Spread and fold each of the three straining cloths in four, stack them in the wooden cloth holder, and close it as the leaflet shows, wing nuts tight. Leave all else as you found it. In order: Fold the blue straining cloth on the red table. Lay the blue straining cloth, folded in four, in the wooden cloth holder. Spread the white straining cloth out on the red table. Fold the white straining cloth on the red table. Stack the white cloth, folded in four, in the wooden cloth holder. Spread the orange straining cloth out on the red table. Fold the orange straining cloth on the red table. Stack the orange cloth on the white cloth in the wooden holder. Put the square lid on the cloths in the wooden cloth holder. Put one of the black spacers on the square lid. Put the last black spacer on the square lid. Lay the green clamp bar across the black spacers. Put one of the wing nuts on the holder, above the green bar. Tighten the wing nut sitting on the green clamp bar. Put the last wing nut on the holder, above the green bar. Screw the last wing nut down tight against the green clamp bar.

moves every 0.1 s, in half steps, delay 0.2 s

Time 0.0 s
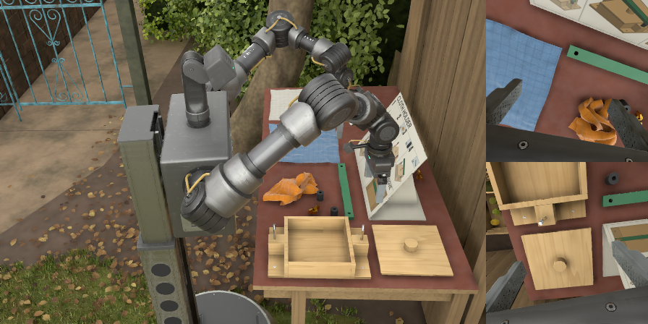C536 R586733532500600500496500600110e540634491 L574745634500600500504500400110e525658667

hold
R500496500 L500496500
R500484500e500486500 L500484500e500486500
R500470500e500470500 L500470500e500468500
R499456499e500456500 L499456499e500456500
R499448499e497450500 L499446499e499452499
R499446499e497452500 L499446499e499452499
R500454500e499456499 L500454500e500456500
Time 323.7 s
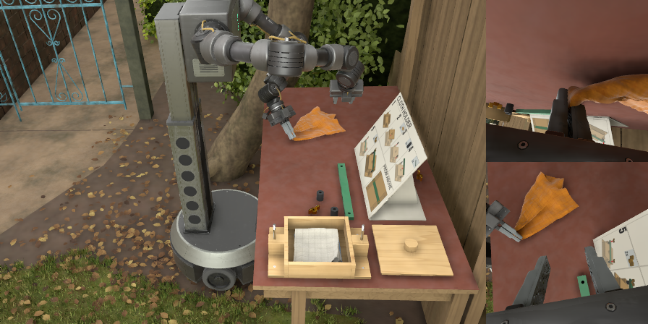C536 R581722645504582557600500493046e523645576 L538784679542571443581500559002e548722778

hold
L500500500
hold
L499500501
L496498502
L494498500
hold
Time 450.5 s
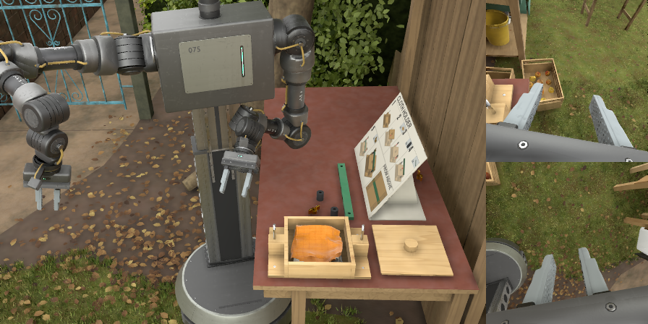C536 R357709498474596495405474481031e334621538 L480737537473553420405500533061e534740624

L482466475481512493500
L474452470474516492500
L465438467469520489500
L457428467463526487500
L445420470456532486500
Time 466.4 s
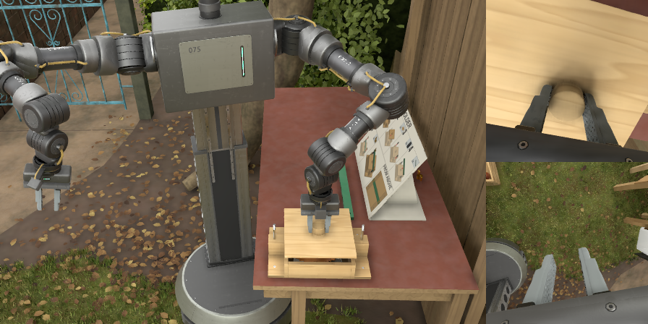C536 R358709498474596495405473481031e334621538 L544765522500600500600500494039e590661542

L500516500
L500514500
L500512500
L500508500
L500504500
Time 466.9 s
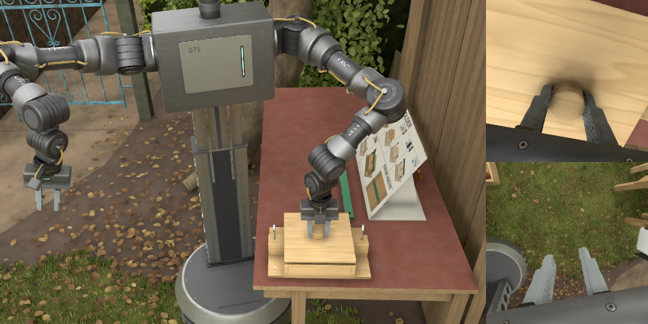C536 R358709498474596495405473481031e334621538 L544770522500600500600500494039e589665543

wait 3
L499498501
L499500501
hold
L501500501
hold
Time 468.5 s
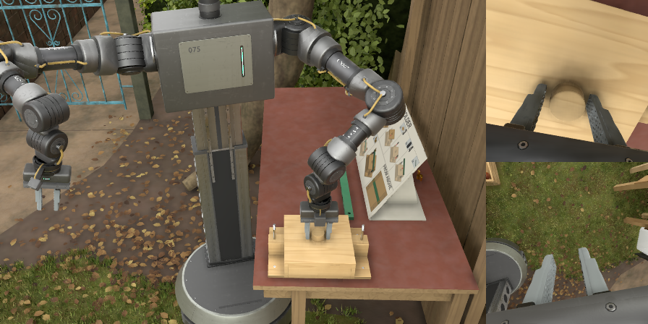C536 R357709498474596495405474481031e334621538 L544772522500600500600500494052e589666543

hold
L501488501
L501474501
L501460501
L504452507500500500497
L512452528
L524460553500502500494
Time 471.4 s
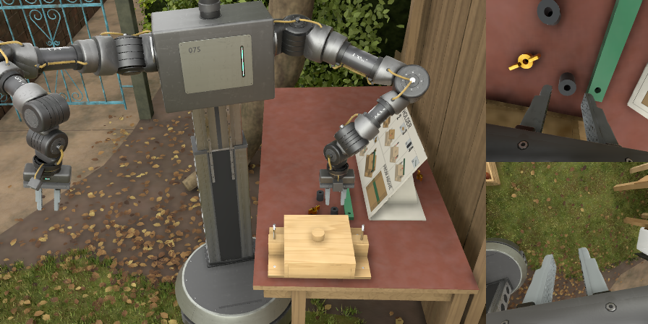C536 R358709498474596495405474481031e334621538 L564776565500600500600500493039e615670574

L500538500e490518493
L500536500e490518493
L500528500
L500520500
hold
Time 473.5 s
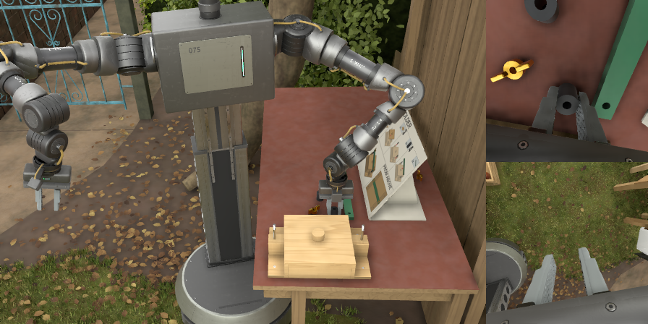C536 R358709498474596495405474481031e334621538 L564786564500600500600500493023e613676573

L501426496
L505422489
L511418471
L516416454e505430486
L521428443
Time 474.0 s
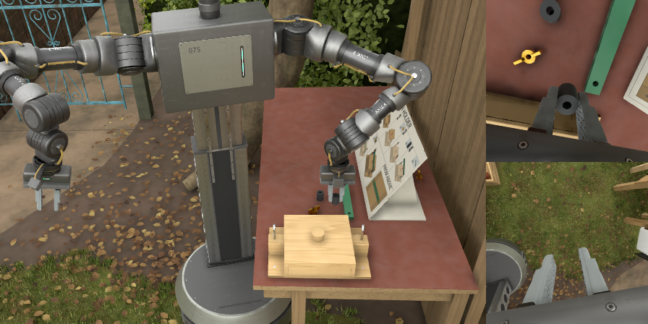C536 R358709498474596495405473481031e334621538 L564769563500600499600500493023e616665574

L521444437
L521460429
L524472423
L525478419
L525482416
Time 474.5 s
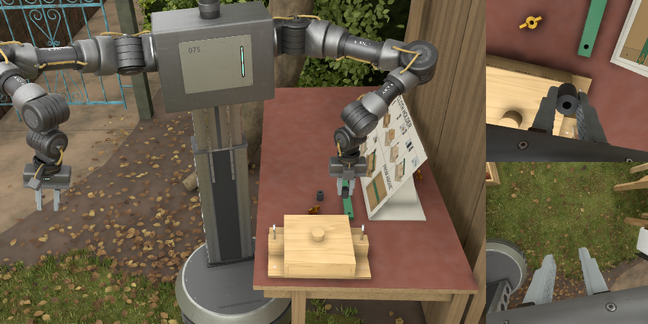C536 R357709498474596495405473481031e334621538 L569752549500600500600500493023e617651571

L522488422
L519494430e482490472
L517500442e481492471
L516504452
L512506467
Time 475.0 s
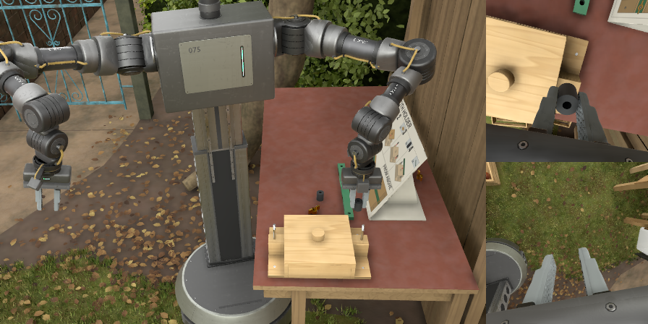C536 R358709498474596495405473481031e334621538 L575748528500600500600500493023e613648565

L508504477
L504504490
hold
hold
hold
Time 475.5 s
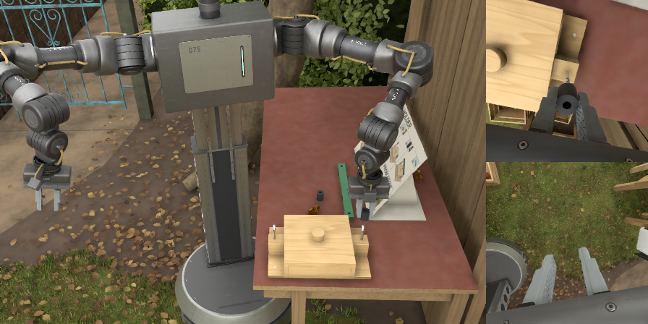C536 R358709498474596495405474481031e334621538 L578749520500600500600500493023e610647561

L500510500
L500520500
L499528501
L500528500
L500522500
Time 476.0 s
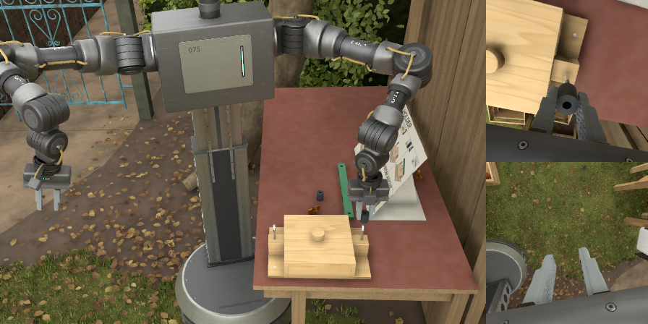C536 R357709498474596495405474481031e334621538 L578752520500600500600500493023e610649560

L500516500
L500510500
L500508500
L500506500
hold
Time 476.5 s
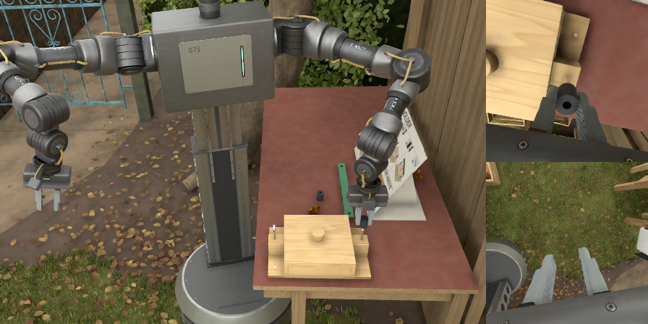C536 R358709498474596495405474481031e334621538 L578757520500600500600500493023e609652559

hold
hold
L501510501
L501524501
L499536501
L500540500
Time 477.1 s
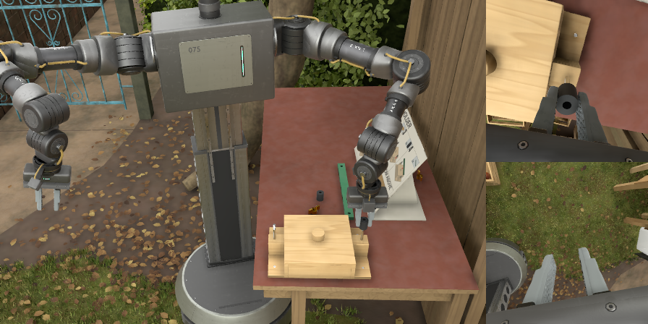C536 R357709498474596495405474481031e334621538 L578759520500600500600500493023e609653559

L500540500
L500534500
L500526500
L500520500
L500514500
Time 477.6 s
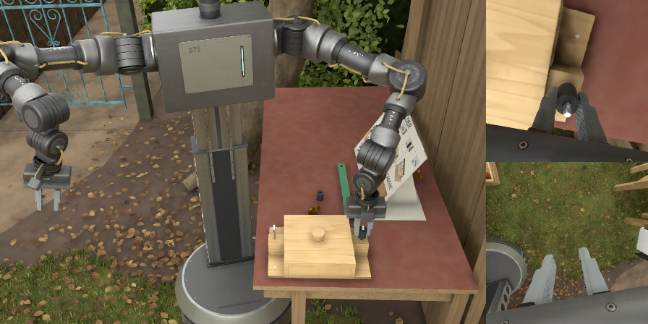C536 R358709498474596495405474481031e334621538 L578768520500600500600500493023e607659558

L500512500
hold
L500504500
hold
hold
L500504500500500500514
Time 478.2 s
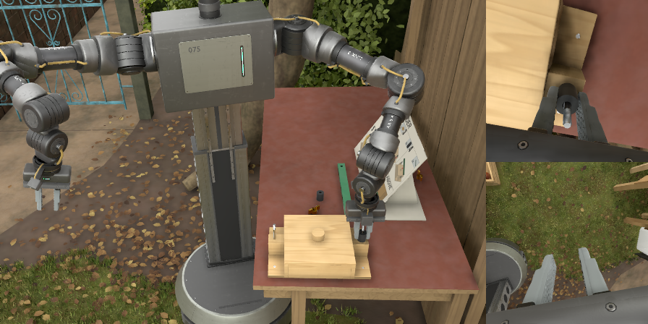C536 R357709498474596495405474481031e334621538 L578771520500600500600500493023e606662558

hold
hold
hold
L499498501
hold
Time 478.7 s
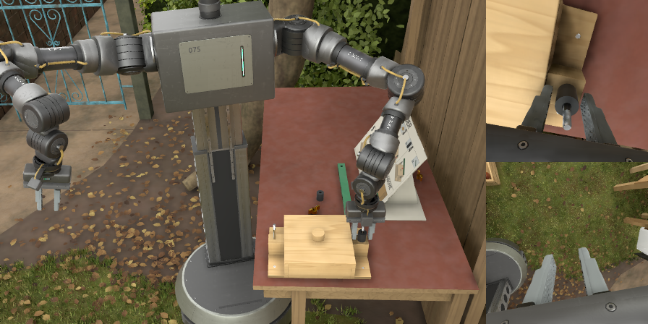C536 R358709498474596495405474481031e334621538 L578772520500600500600500493037e606662558

hold
hold
L500486500
L501472501
L501458501e510468504
L500452508
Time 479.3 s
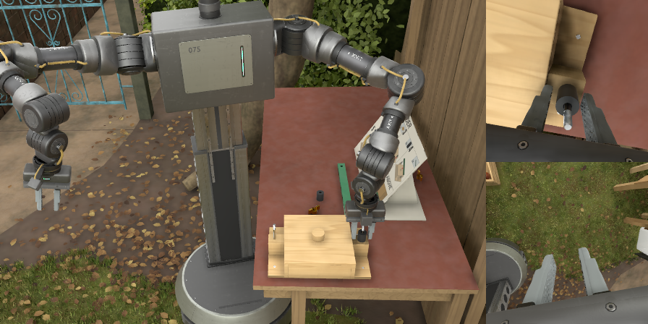C536 R358709498474596495405474481031e334621538 L578771520500600500600500493037e606662558

L498452531
L494460558
L493476577
L487494584
L478506587
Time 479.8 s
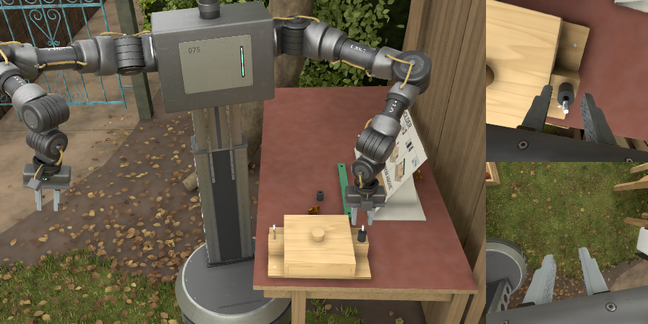C536 R357709497474596495405474481031e334621538 L577760526500600499600500493037e611654563

L470512590501500501503e513510527
L464514590
L461516590
L461518587
L465518583
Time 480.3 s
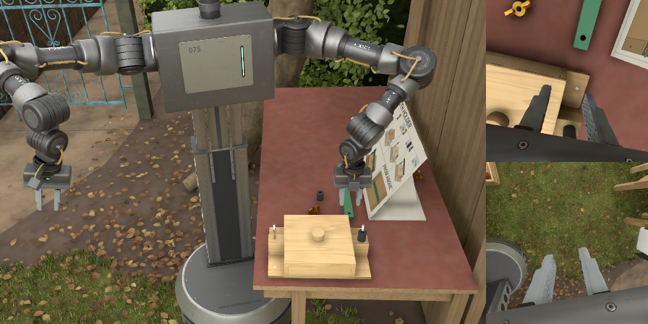C536 R358709498474596495405474481031e334621538 L571761549500600500600500493040e617656571

L468522577
L469524573e496548516
L472528570e493552519
L472532567
L473536563500500500500
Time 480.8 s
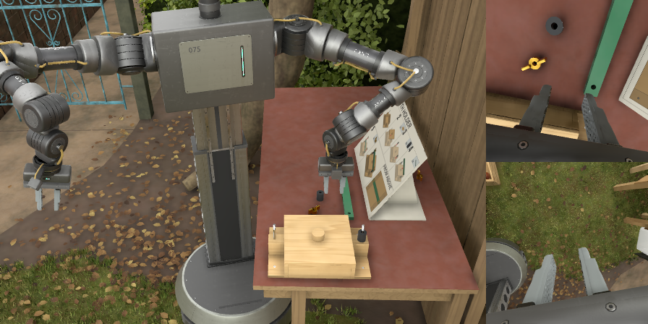C536 R358709498474596495405474481031e334621538 L562766570500600500600500493040e617665575

L475536559
L480530547
L485522530
L493512516
L497504506
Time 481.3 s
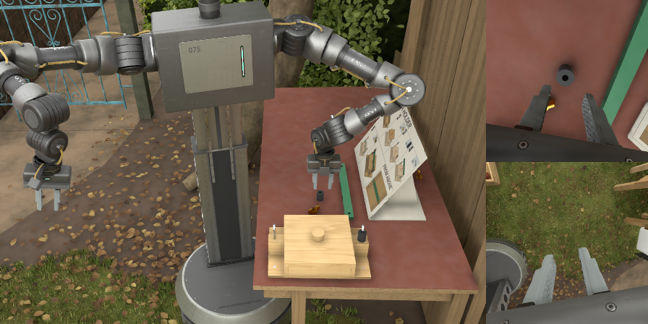C536 R358709498474596495405474481031e334621538 L556774585500600500600500493040e615678579

hold
hold
L500508500
L500516500
L500526500
L501530501
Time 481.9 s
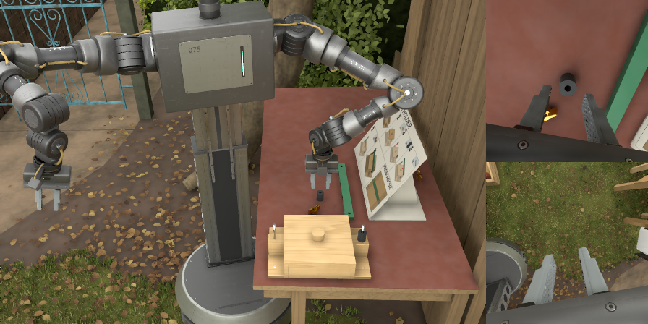C536 R357709498474596495405474481031e334621538 L555777587500600500600500493040e614680580

L503534500
L501532501
L500526500
L500516500
L500508500
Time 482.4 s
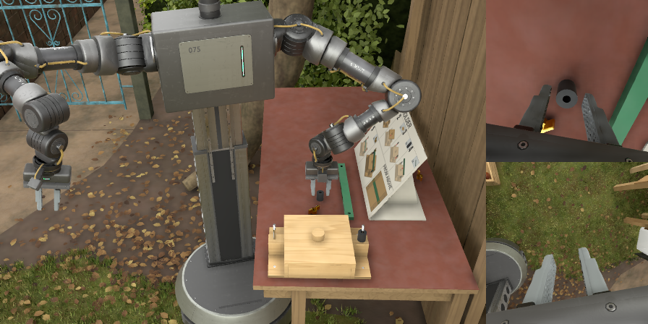C536 R358709498474596495405474481031e334621538 L555784587500600500600500493040e614684583

hold
hold
hold
L500500500500500500460
hold
hold
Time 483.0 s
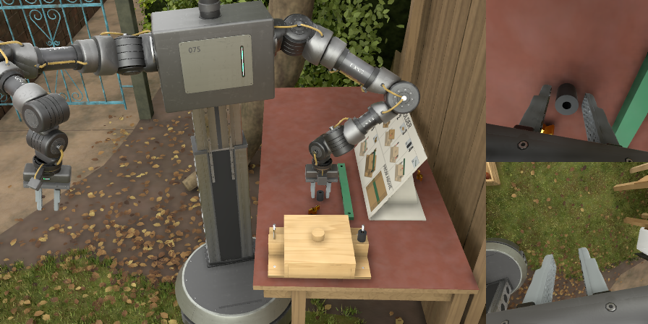C536 R358709498474596495405474481031e334621538 L555787587500600500600500493040e613686584

hold
hold
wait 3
L500484500
L499464499
L497446497e501472470
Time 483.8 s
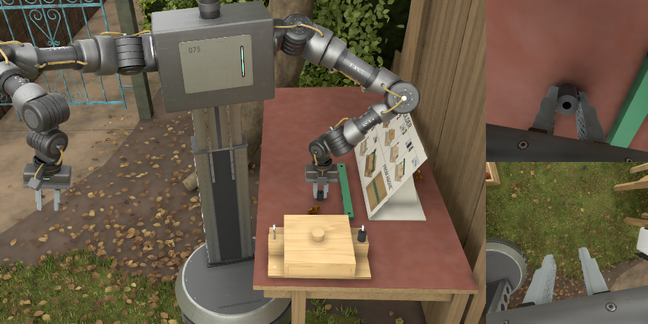C536 R358709498474596495405474481031e334621538 L555787587500600500600500493023e613686584

L494438492
L488436483
L481438474
L469442457
L457444437
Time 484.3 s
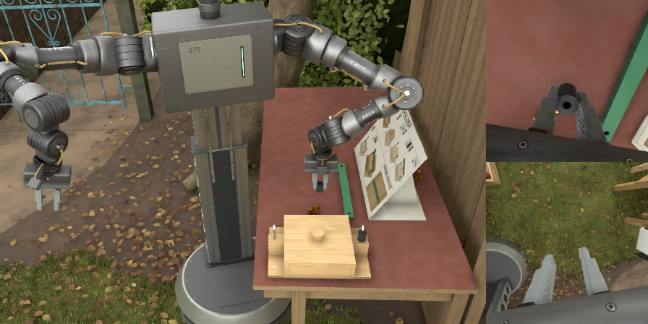C536 R358709498474596495405473481031e334621538 L554773586499600499600501493023e613679577

L447448422
L443452415
L441458417e424440411
L444464419
L446468421
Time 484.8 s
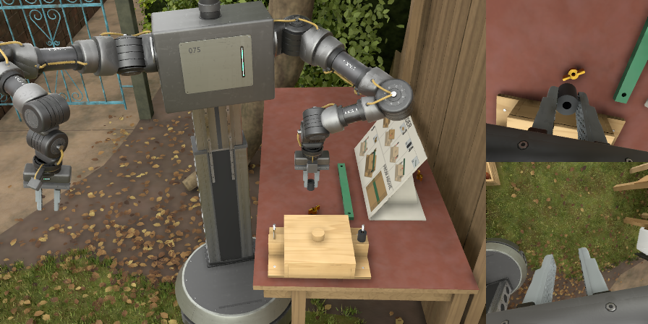C536 R357709497474596495405473481031e334621538 L542759569500600500600500493023e597668550

L444472419
L443474418
L444476419
L447480422
L452484429
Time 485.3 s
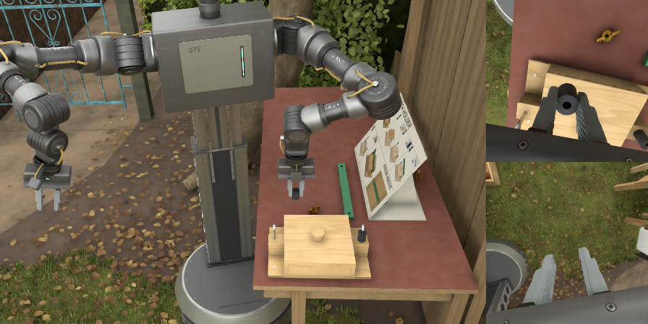C536 R358709498474596495405473481031e334621538 L528751548500600500600500493023e581656536

L457490440
L463496449
L468500456
L472504463
L478504474
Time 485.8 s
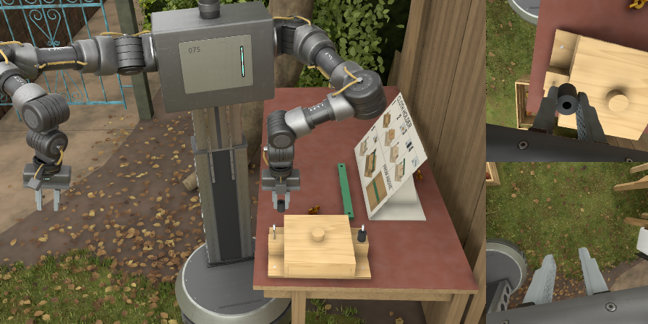C536 R357709498474596495405473481031e334621538 L515748531500600500600500493023e570652530

L487504485
L496502493
hold
L500500500
hold
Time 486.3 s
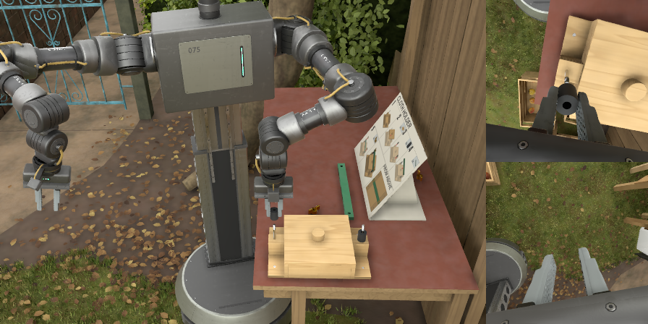C536 R357709498474596495405474481031e334621538 L511749525500600500600500493023e565653528

hold
L500508500
L501518501
L500526503
L499528501e493512499
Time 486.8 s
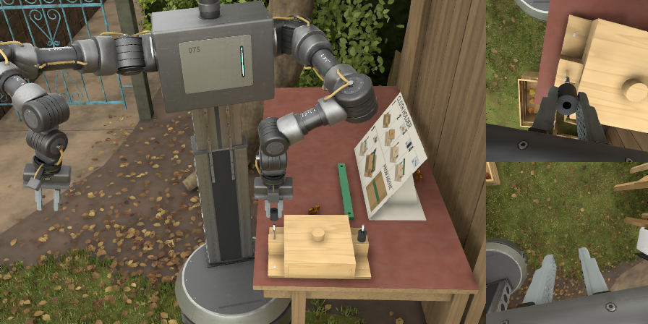C536 R357709498474596495405474481031e334621538 L511750524500600500600500493023e565653528

L500522500e493508499
L500516500e497508500
L500512500e499512501
L501510501
L501508501
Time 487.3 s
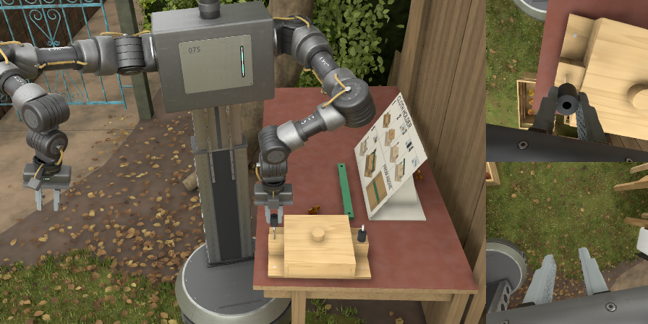C536 R357709498474596495405474481031e334621538 L510755525500600500600500493023e564657528

L500506500
L500504500
L500502500
hold
hold
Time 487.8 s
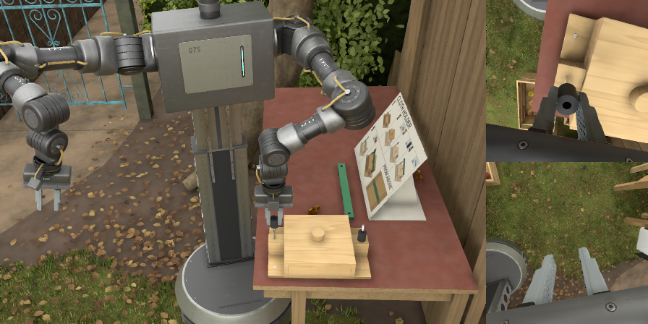C536 R358709498474596495405474481031e334621538 L511757525500600500600500493023e564658528

L500510500
L500524500
L501536501
L500540500
L500538500
L500534500
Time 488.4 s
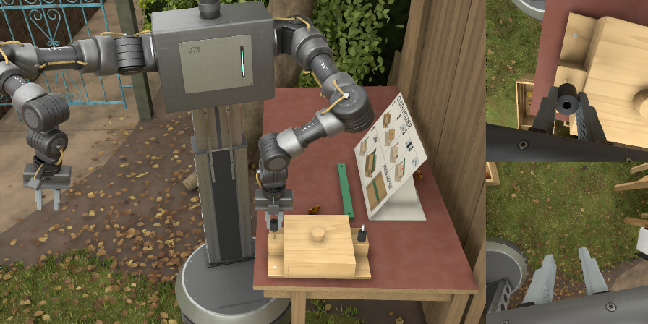C536 R357709498474596495405474481031e334621538 L511762525500600500600500493023e563662528

L501526501
L500518500
L500514500
L500512500
L500508500
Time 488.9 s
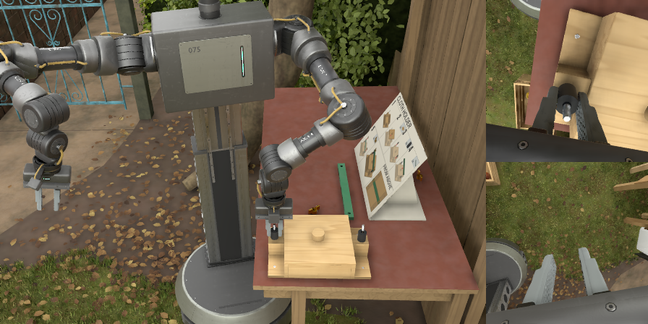C536 R357709498474596495405474481031e334621538 L511770525500600500600500493023e562668529

hold
hold
L500502500500500500515
hold
hold
hold
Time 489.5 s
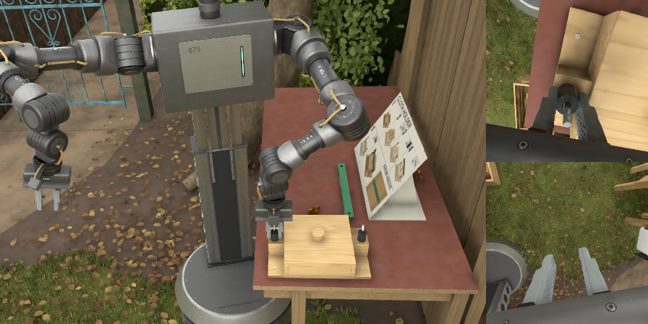C536 R357709498474596495405474481031e334621538 L510771525500600500600500493023e562669530

hold
hold
L501486501
L501470501
L500458503
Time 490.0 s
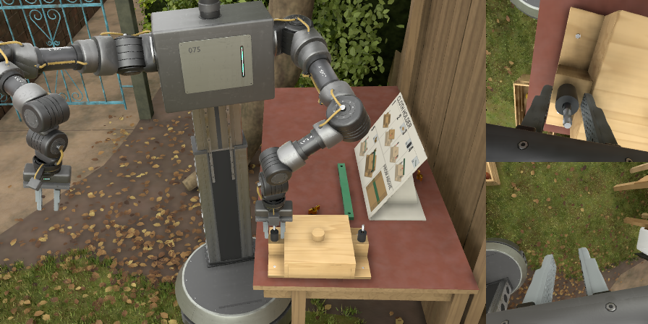C536 R357709498474596495405474481031e334621538 L510771525500600500600500493038e562669530

L502452510
L505450532
L511456558
L520474569e521482504
L530492570
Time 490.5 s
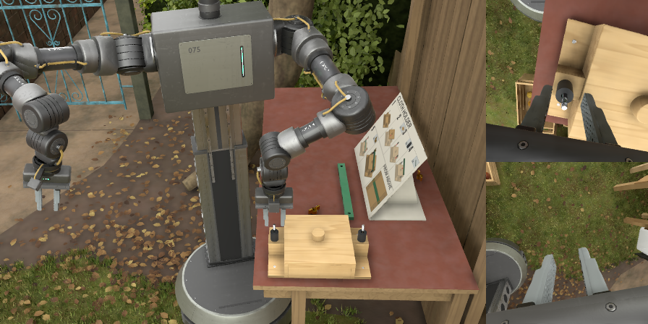C536 R357709497474596495405474481031e334621538 L511760529500600500600500493038e564662529

L543502568
L557506568500500500504
L571508568
L578508569501500499505
L581510569
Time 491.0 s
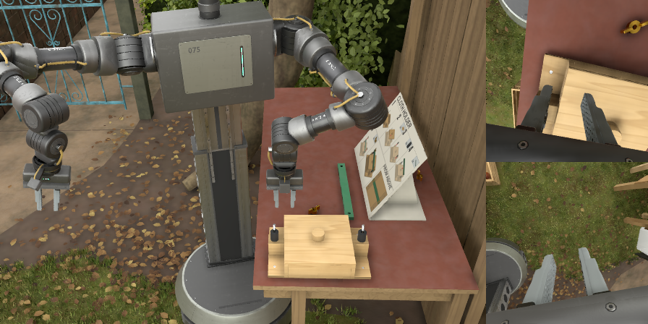C536 R357709498474596495405474481031e334621538 L522758547500600499600500493038e573662532

L580510567
L575510566
L572512566e585512576
L572514566500500500503e584510588
L572514566e589512607
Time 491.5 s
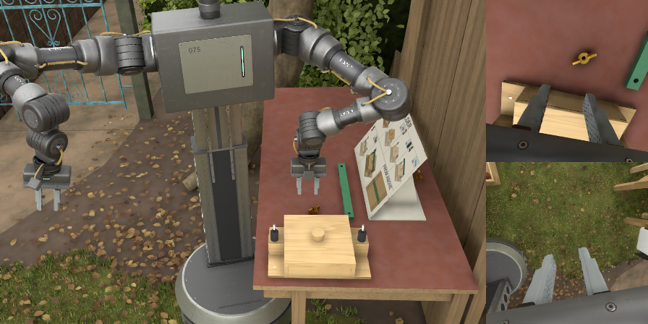C536 R358709498474596495405474481031e334621538 L542761564500600500600500493043e594666547

L571516568e591520634
L572520569e586510648
L572522566e572498651
L567522561e557486643
L558524552e540482623
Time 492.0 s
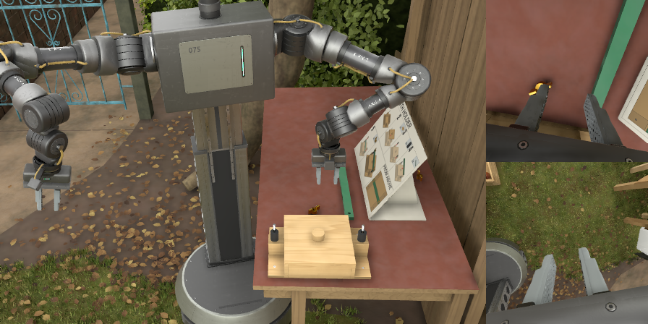C536 R358709498474596495405474481031e334621538 L561765582500600500600500493046e617670577

L553528545e527480603
L548536540
L541540536
L529534525
L517526514
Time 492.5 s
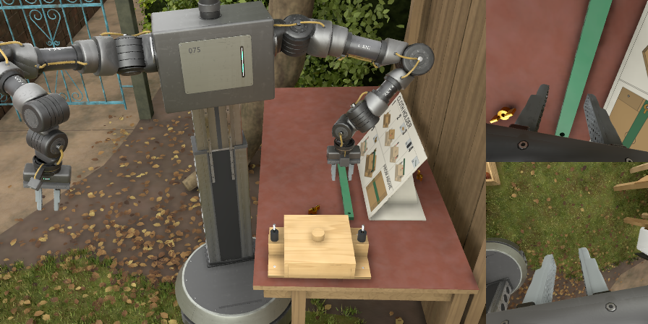C536 R357709498474596495405474481031e334621538 L575773594500600500600500494046e626666606

L509514505
hold
hold
hold
hold
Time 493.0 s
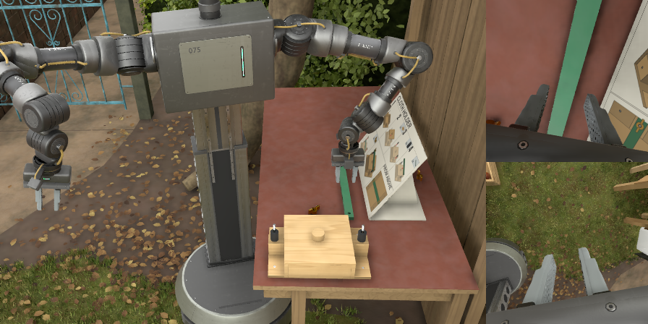C536 R358709498474596495405474481031e334621538 L579778597500600500600500493046e627666612

L500508500
L500516500
L500526500
L500532500
L500536500
L500534500
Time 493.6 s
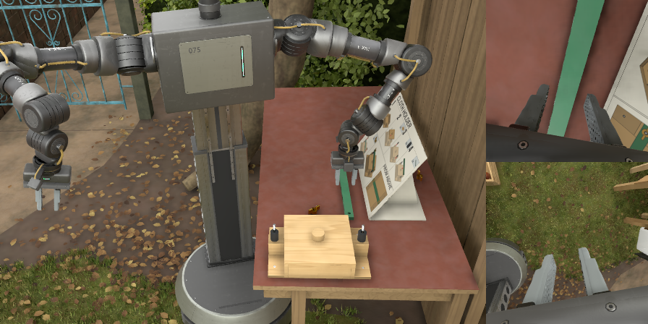C536 R358709498474596495405474481031e334621538 L579782597500600500600500493046e626668611

L501526501
L500518500
hold
L500502500
hold
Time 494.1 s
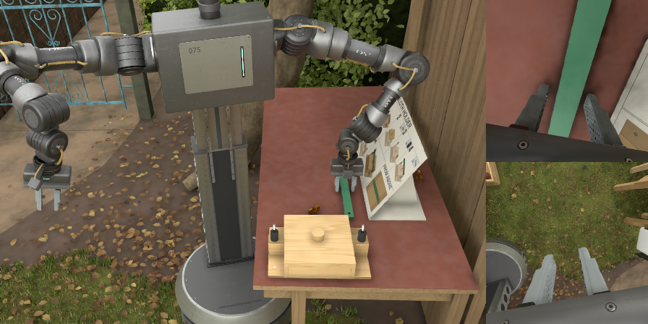C536 R358709498474596495405474481031e334621538 L579789597500600500600500493046e625673608

hold
L500500500500500500460
L500500500500500500460
L500500500500500500460
L500500500500500500472
hold
